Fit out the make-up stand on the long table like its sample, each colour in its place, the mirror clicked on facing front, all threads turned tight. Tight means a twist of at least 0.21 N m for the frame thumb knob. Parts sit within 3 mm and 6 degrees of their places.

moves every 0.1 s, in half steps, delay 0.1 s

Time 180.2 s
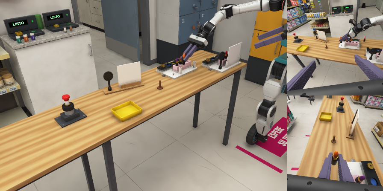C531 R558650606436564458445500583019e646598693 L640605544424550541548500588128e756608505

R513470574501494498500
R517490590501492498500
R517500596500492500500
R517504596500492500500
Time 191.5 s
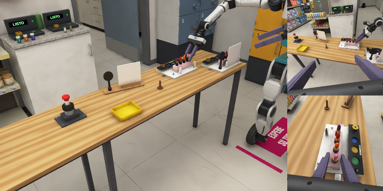C531 R571670649453579461436500577036e659585715 L640605544424550541548500588128e756608505

R501496502
R509486507
R515472512
R520454518
R522438517
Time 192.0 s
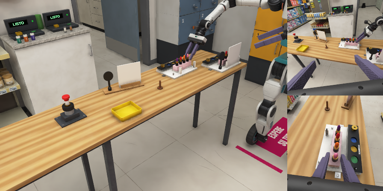C531 R573666650452579461436500577036e660582717 L640605544424550541548500588128e756608505

R514424510
R503416503
R500420500e519488515
R500430500
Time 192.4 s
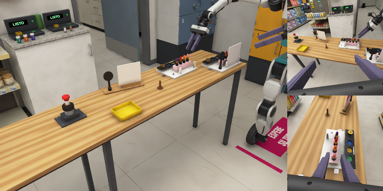C531 R576650653452578461436500577036e666574722 L640605544424550541548500588128e756608505

R498446499
R501464498
R500482500
R500494500
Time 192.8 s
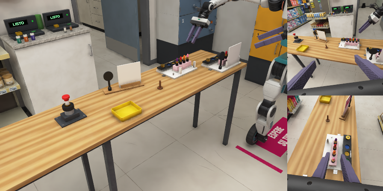C531 R576638653452579461436500577036e668573723 L640605544424550541548500588128e756608505

hold
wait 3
R500502500
hold
R500502500
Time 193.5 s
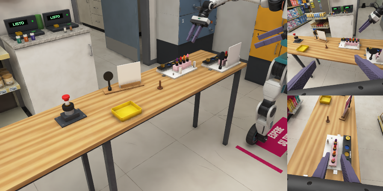C531 R576637653452579460436500577036e668573723 L640605544424550541548500588128e756608505

hold
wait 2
B502500500
B507500500
B515500500
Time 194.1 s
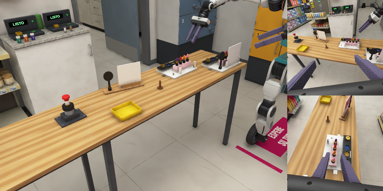C531 R576637653452579460436500577036e668573723 L640605544424550541548500588128e756608505

B523500500
B531500500
B538500500
B544500500
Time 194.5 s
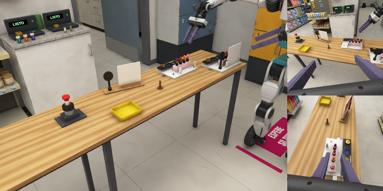C531 R568637646452579460436500577036e660573717 L633605538424550541548500588128e748608499

B549500500
B555500500
B559500501
B563500501
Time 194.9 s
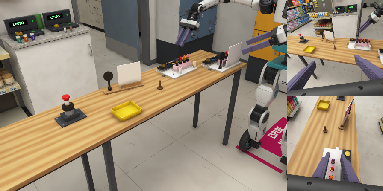C531 R551637633452579460436500577036e643573703 L616605524424550541548500588128e731608485

B566500500
B568500500
B568500500
B568500500
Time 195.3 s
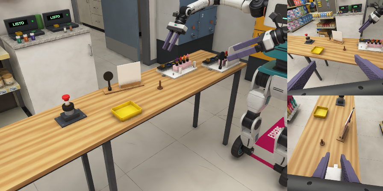C531 R529637614453579460436500577036e621573684 L593605505424550541548500588128e709608466

B568500500
B567500500
B565500501
B561500501
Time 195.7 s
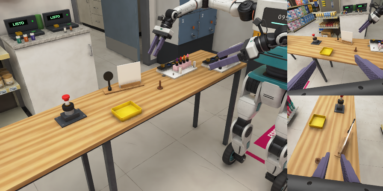C531 R505637594453579460436500577036e597573665 L569605485424550541548500588128e685608447

B556500500
B552500500
B547500500
B540500500
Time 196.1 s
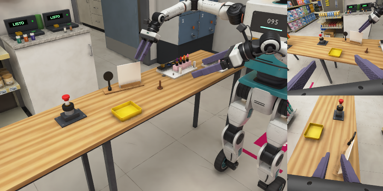C531 R485637577453579460436500577036e577573648 L550605469424550541548500588128e665608430

B533500500
R501498502 B526500500
B519500500
B512500500
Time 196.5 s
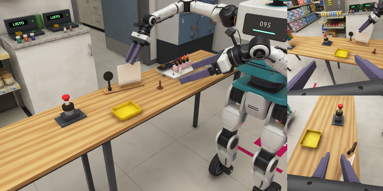C531 R473637567453579460436500577036e565573638 L537605459424550541548500588128e654608420

hold
hold
R498498501500502500503 B500500500
R480500505499506502500
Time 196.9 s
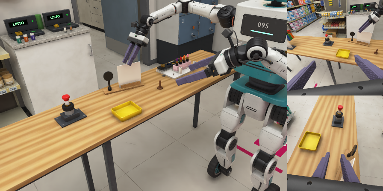C531 R471637566453579460436500577036e563573636 L535605457424550541548500588128e651608419

R458502509499512504507
R435502517497520503500
R419502521496526505500
R418516519496526505500
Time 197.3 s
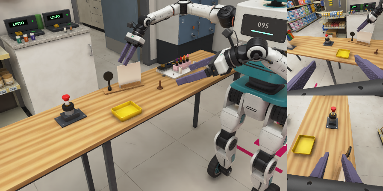C531 R462637568448577464443500582043e559577634 L535605457424550541548500588128e651608418

R429530518498522506500
R446532514498516506500
R466526509499512504500
R484516506
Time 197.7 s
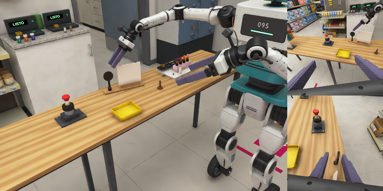C531 R447642571441575471456500590043e552584627 L535605457424550541547500588128e651608418

hold
hold
hold
hold
R492518500
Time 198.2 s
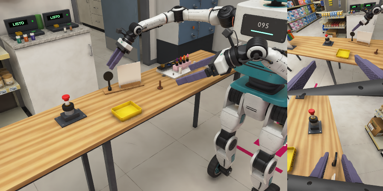C531 R444645572439574473460500592043e551585626 L535605457424550541548500588128e651608418

R483536502
R482548499500502500500
R484550498
R489544495
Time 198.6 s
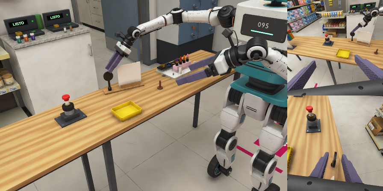C531 R441651572439574473460500592043e549588623 L535605457424550541548500588128e651608418

R491536495
R494520498
R498506499
hold
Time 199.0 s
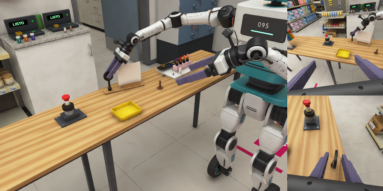C531 R439659571439574474461500592043e547592620 L535605457424550541548500588128e651608418

hold
hold
hold
R500498500
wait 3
R500498500500500500460
R500498500500500500460
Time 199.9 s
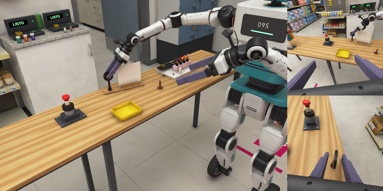C531 R439659571438574474461500592043e547592620 L535605457424550541548500588128e651608418

R500500500500500500460
hold
R500502500500500500470
hold
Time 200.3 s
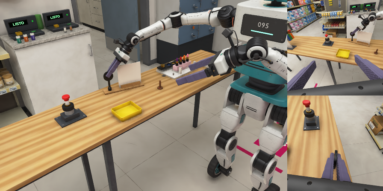C531 R439659571438574474461500592007e547592620 L535605457424550541548500588128e651608418

R500500500
hold
R500492500
R500478500
R499458502
R500442500
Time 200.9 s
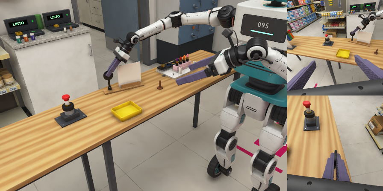C531 R439658571438574474461500592007e547591620 L535605457424550541548500588128e651608418

R500430500
R500416500
R501408498
R500406500
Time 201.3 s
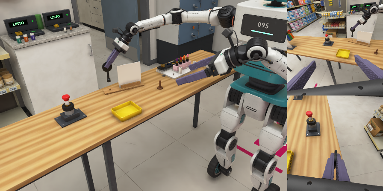C531 R439641571438574474461500592007e548587622 L535605457424550541548500588128e651608418

R500410500
R500418500
R500432500
R498450499
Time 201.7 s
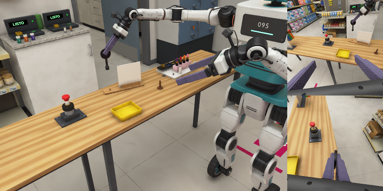C531 R439621571439574474461500592007e548584622 L535605457424550541548500588128e651608418

R498472499
R500490500
hold
hold
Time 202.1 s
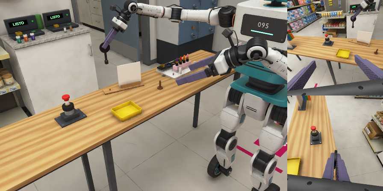C531 R439614571439574474460500592007e546583620 L535605457424550541548500588128e651608418

hold
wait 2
B494500500
B483500500
B471500500
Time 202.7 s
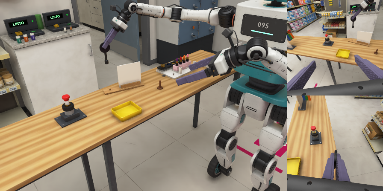C531 R440614572439574474461500592007e547583621 L535605457424550541548500588128e652608419

B460500500
B452500500
B445500499
B440500499
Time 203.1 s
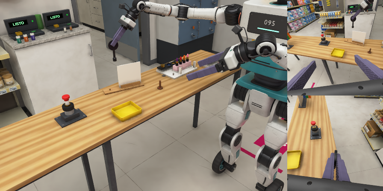C531 R450614581438574474461500592007e560583632 L546605466424550541548500588128e664608430

B437500500
B437500500
B439500500
B444500500
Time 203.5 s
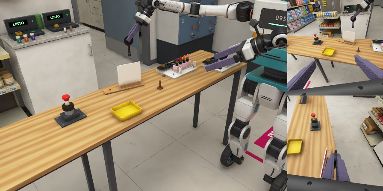C531 R474614601438574474461500592007e581583650 L570605486424550541548500588128e686608447

B451500500
B459500499
B468500499
B479500500
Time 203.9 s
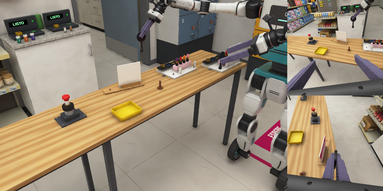C531 R492614616438574474461500592007e599583664 L587605500424550541548500588128e703608462

B491500500
hold
hold
hold
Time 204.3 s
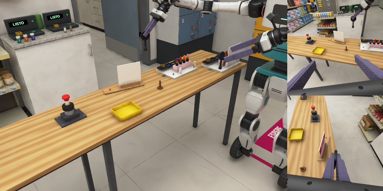C531 R496614619438574474461500592007e604583668 L592605504424550541548500588128e707608465

hold
R500498500
hold
hold
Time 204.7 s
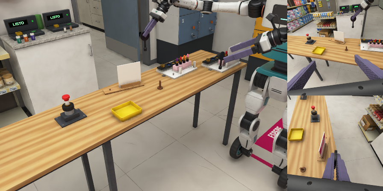C531 R496614619438574474461500592007e603583667 L591605504424550541548500588128e707608465

hold
R517512498500498500500
R536526497500494500500
R555538496500490500500
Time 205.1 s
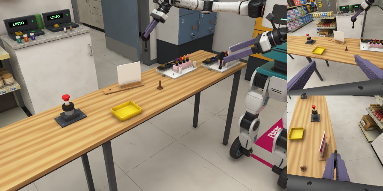C531 R498616619438574473460500592007e604583669 L591605504424550541548500588128e707608465

R568546496500486500500
R577552492499484498500
R581556491499486498500
R581558493501486498500
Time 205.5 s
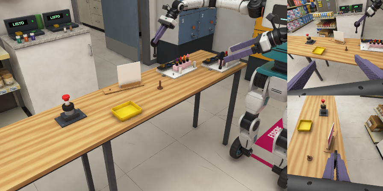C531 R514626617441574467451500587007e615577680 L591605504424550542548500588128e707608465

R583558494501484498500
R581558493498484499500
R581558493498484499500
R572556495501486498500
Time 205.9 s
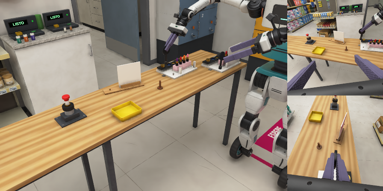C531 R532640616445574460442500581007e625568686 L591605504424550542548500588128e707608465

R559552496501490498500
R534548497501494498500
R511538497
R502522499
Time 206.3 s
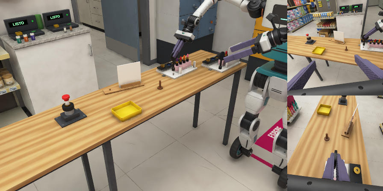C531 R542649615448574457436500577007e628565688 L591605504424550541548500588128e707608465

hold
hold
R500500500
hold
hold
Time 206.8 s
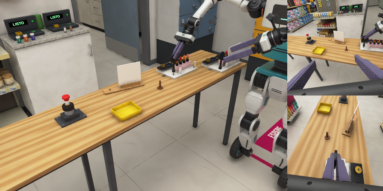C531 R543652615449574457436501577007e627566687 L591605504424550541548500588128e707608465

R500510500
R499518502
R499520502
R500516500
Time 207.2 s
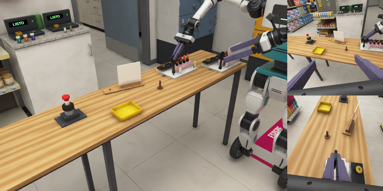C531 R543655615449575457436501577007e626566687 L591605504424550541548500588128e707608465

hold
R500502500
R500500500
hold
R500502500
R500508500
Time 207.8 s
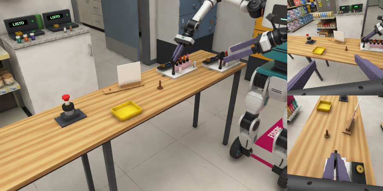C531 R543657615449574457436501577007e625567687 L591605504424550541548500588128e707608465

R500514500
R500516500
R500518500
R500526500500500500500
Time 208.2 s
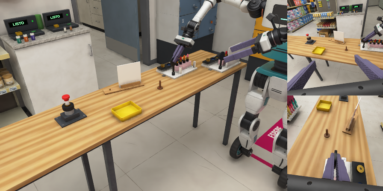C531 R543658615448574457436500577007e625568686 L592605504424550541548500588128e707608465

R500530500
R500532500
hold
hold
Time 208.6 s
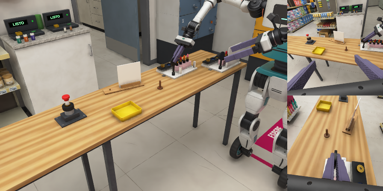C531 R543658615448574457436500577007e625568686 L592604504424550541548500588128e707608465

R498522499
R498514499
R499506498
R501500498
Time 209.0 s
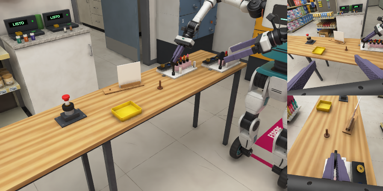C531 R543658615448574457436500577007e625568686 L592605504424550541548500588128e707608465

R501498498
hold
hold
R501498498501500498517
hold
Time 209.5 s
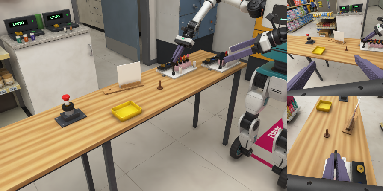C531 R543658615448574457436500577007e625568686 L591605504424550541548500588128e707608465

hold
hold
hold
hold
